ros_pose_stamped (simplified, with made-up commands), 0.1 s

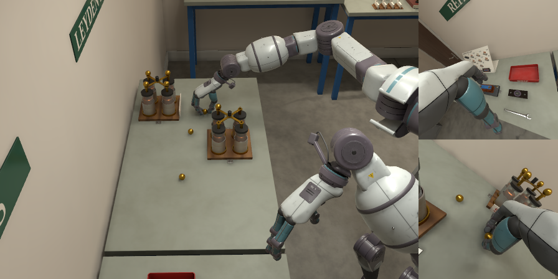R 338 -960 22, 1 0 -100, 83 -56 1, 18, tips 21 38 153, 30 77 154, 5 76 154. L 777 -31 401, 0 0 -100, -100 0 0, 119, tips 22 14 152, 30 -130 154, 6 -130 154. Base. Camera 1322 352 1243, -46 -60 -65, -79 62 -1
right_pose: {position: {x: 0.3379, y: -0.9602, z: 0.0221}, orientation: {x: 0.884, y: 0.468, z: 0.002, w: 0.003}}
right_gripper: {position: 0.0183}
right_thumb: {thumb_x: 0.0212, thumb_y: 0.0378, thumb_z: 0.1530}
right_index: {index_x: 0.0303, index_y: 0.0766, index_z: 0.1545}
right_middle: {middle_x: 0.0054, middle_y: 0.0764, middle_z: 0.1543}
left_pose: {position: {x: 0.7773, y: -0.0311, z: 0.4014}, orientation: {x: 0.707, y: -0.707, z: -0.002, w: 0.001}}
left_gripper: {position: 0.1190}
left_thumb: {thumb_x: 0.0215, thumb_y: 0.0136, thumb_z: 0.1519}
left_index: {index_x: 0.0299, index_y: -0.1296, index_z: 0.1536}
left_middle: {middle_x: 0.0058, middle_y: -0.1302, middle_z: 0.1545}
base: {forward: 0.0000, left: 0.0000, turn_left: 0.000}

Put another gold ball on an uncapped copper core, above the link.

right_pose: {position: {x: 0.3374, y: -0.9567, z: 0.0389}, orientation: {x: 0.885, y: 0.466, z: 0.002, w: 0.003}}
right_gripper: {position: 0.0026}
right_thumb: {thumb_x: 0.0221, thumb_y: 0.0465, thumb_z: 0.1507}
right_index: {index_x: 0.0292, index_y: 0.0710, index_z: 0.1523}
right_middle: {middle_x: 0.0059, middle_y: 0.0755, middle_z: 0.1534}
left_pose: {position: {x: 0.7772, y: -0.0310, z: 0.4015}, orientation: {x: 0.707, y: -0.707, z: -0.001, w: 0.001}}
base: {forward: 0.0000, left: -0.0001, turn_left: 0.000}
